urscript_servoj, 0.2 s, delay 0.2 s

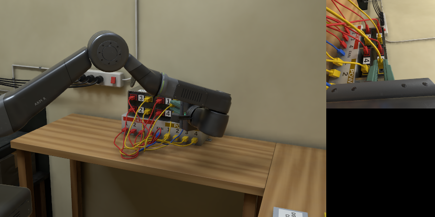R joints 64 68 40 85 105 -18, 528 -472 153, 75 67 0, 0 0 100, 12. Torso joints 360. Camera -706 -683 494, 94 19 -27, 20 -98 2
servoj([1.1105, 1.1788, 0.6940, 1.4910, 1.8267, -0.3157])
rq_move(227)
set_torso([0.360])

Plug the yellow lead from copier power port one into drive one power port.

servoj([1.0987, 1.1868, 0.6757, 1.4976, 1.8164, -0.3039])
rq_move(255)
